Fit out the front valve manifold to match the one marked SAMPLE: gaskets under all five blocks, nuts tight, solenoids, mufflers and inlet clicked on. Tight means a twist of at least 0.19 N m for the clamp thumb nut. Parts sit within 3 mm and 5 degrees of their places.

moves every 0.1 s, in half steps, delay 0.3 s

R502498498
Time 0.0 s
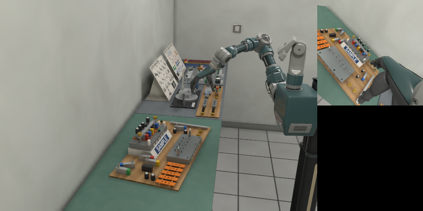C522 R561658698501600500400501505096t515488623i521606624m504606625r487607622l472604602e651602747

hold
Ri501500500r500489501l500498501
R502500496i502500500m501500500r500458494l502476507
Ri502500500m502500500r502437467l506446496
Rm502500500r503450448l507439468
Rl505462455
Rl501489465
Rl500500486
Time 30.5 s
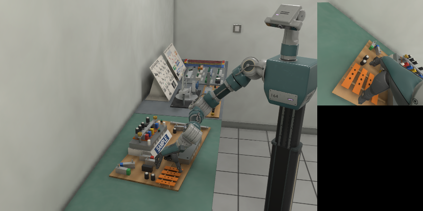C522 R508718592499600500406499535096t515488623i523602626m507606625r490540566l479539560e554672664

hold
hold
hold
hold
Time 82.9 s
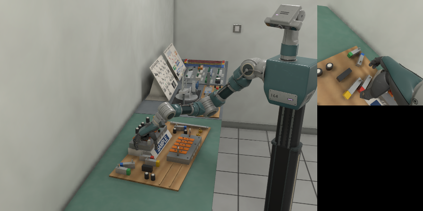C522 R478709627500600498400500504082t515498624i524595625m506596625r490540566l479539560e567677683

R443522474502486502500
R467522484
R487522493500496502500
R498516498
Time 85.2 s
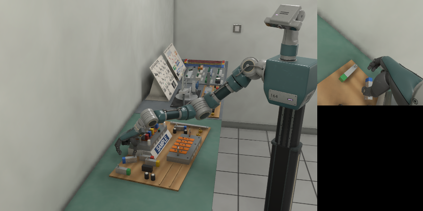C522 R456712621493600498401493515052t515512625i524577625m506580625r490540566l479539560e555673663

R503504510493538509500t500499500i499500500m500499500
R505504511493538509500t500504499i499497500m500497499r500500499l500500499
R505504511493536509500t500502500i500499500m501500500r499500500l501500500
R505506513493536507500t500505499m500499500e496496477
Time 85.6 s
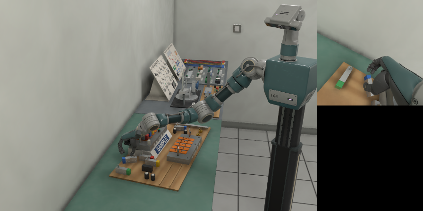C522 R456713623486599497410489542034t515522625i524571625m506571625r490540566l479539560e557675659

R503504512491536507500t500500501m500501500r500500501l500500501
R503504510489536509500t500499500
R505504511489536509500m500501500
R505504513489534507500
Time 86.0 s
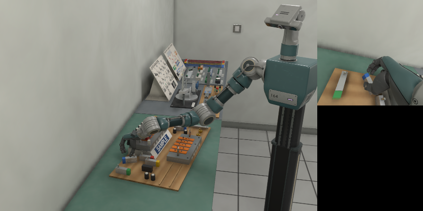C522 R456715625479598496426487566030t515524624i524569625m506569625r490540566l479539559e558676654

R505504511489534507500
R505504511489536507500
R505504513487534507500
R503504510487532507500
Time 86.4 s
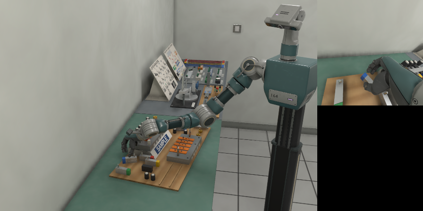C522 R456716628472596494447490584031t515524624i524570625m506570625r490540566l479539560e558676649

R505508509489528505500
R503508506491522505500
R504516504494512503500
R504520504498506502500
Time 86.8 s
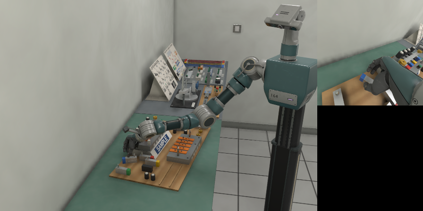C522 R456718630466594493471496596032t515523624i524570625m506570625r490540566l479539560e557675644

R504514502
hold
hold
hold
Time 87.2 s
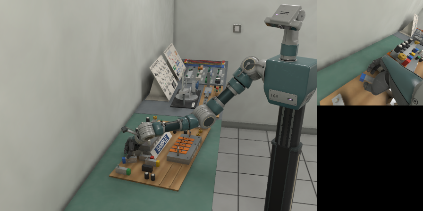C522 R456721631463593493481500598032t515523624i524570625m506570625r490540566l479539560e556674642

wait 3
R502508502500502500500
R502520504498504500500
R502522502
R504518502
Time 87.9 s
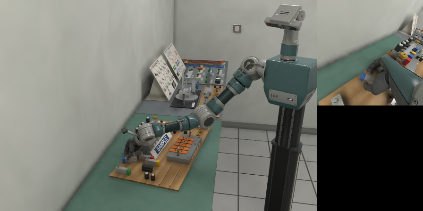C522 R456722631463593493482500598032t515523624i524570625m506570625r490540566l479539560e556674642

R504508500
hold
hold
Rt500503500i500498500m500498500
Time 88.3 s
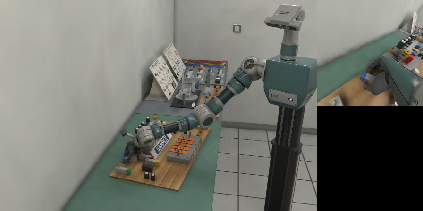C522 R456726632463593493484501599032t515523624i524570625m506570625r490540565l479539560e556673641

Rt500505500i500496500m500496500
hold
Rt500504500i500496500m500496500
Rt500504500i500496500m500496500
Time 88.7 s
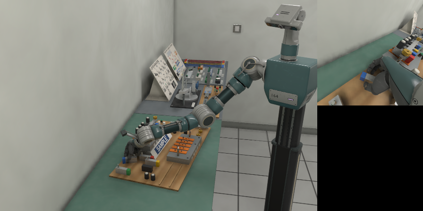C522 R456726632463593493484501599029t515525624i524569625m506569625r490540565l479539560e555672641

Rt500504500i500496500m500496500
Rt500504500i500496500m500496500
Rt500502500i500499500m500499500
Rt501509497i499496498m500496498r500501499l500500498
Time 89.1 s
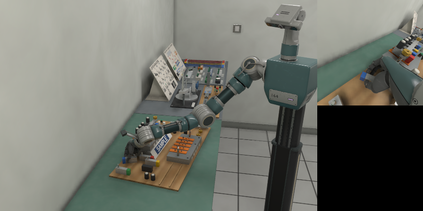C522 R456726632463593493484501599019t515530624i524564625m506564625r490540565l479539560e555672641

Rt502517494i498492497m500493496r500500497l501500497
R504502498t502519493i498491497m500492496r500500497
R504480498m499492497r500500497l501501497
R504454500i499491497r500500497
R504428500t501512496i500493498m500494498l500500498
R506418503t501511497r500501497l500500498
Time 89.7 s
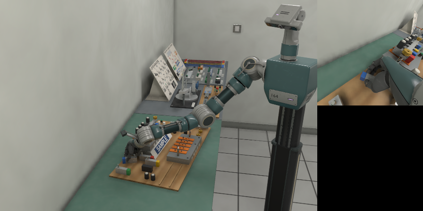C522 R455727632463593493484501599015t515532624i523562625m507562624r490540562l479539557e555672641

R506416501502498500500t501514496i499492498l500500498
R506418501t501516495m499492497r500501498l500501498
R510424503504494498500t501518494i498491498m499491497r499501498l500501498e488490515
R513434505504488496500i499491497
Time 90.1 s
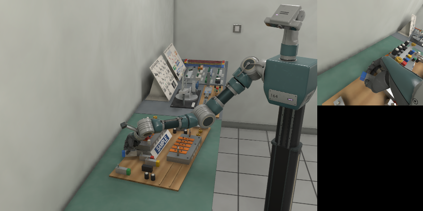C522 R456714632463593493484501599016t515532624i524562625m507563625r490541559l479540554e556673643

R517450506504484496500t502518494r500501499l500501498
R520462504506484497500r500501499
R524476505507480495500
R526486505507476495500
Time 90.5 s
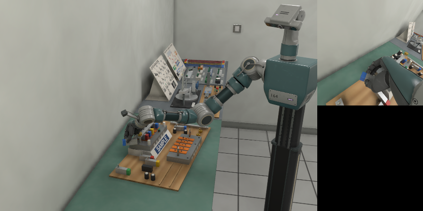C522 R457698632465593493478499598015t515532624i523562625m506562625r490542556l478541552e555673646

R529496509509474495500
R533500512509470493500
R535504510509466493500
R537506510507464493500
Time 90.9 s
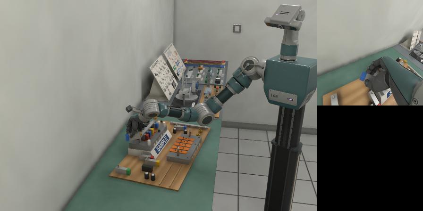C522 R462693633469595493464495593015t515532624i524562625m506562625r490543556l478542551e557675651

R537506510507464493500
R537506510507464493500
R537506510507464493500
R537506510505464492500e520500556
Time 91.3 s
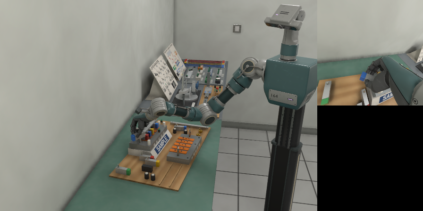C522 R469694635475597492442492581015t515532624i524562625m506562625r490543556l478542551e562679662

R537504512505464492500
R537506512505464492500
R537506510503464492500
R537506508503464492500
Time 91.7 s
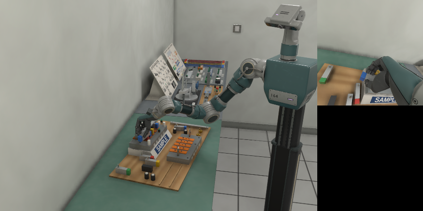C522 R476695637482598491424491564015t515532624i524562625m506562625r490543556l478542551e567681673

R537504510501464492500
R537504512501464492500
R537506512501462494500
R537506510499462494500
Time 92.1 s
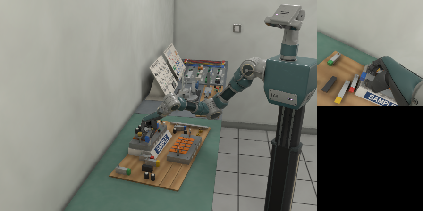C522 R485697640491599491408495538015t515532624i524562625m506562625r490543556l478542551e573681684

R537504510499464494500
R537504510499464494500
R537506512497464494500
R537506512497464492500
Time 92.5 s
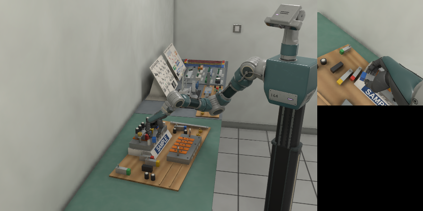C522 R492699642499599490401500510015t515532624i524562625m506562625r490543556l478542551e579679694

R537506510497464494500
R535506510495464493500
R537506510495464493500
R537506510495464493500
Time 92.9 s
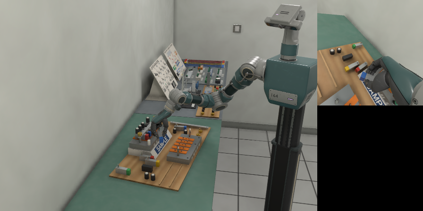C522 R500700644507599489402505483015t515532624i524562625m506562625r490543556l478542551e584676703

R535506510493464493500
R535506510493464493500
R535506510490464495500
R537506510490464495500
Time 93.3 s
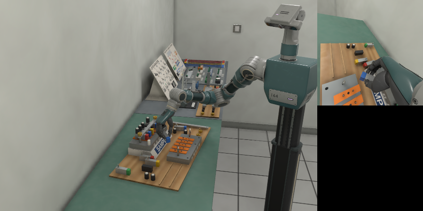C522 R507701646513598489409507459015t515532624i524562625m506562625r490543556l478542551e589673709

R537506510491464493500
R535506510491464493500
R535506510489464495500
R535508508489466495500
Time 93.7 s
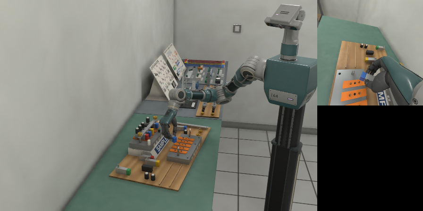C522 R516703648521597487426507433015t515532624i524562625m506562625r490543556l478542551e592671712

R535510508490468495500t503518494m499491495
R531512507490472495500
R524518505492478495500
R518526504494484497500
